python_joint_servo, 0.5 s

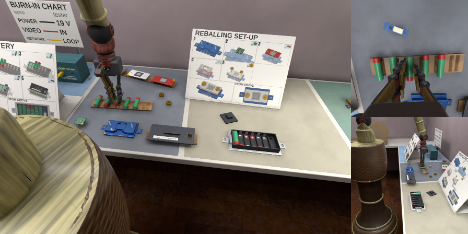R joints -21 34 38 88 0 20 2, 533 193 46, 0 0 -100, 33 -94 0, 17. Torso joints 356. Base. Camera 20 -302 569, 67 28 -69, 41 -91 2
arm.servo_j([-0.367, 0.597, 0.665, 1.529, -0.006, 0.345, 0.038])
arm.gripper.move(0.017)
torso.move(0.356)
base.move(0.000, 0.000, 0.000)

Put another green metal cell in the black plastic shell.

arm.servo_j([-0.210, 0.444, 0.657, 1.638, 0.088, 0.400, -0.195])
arm.gripper.move(0.000)
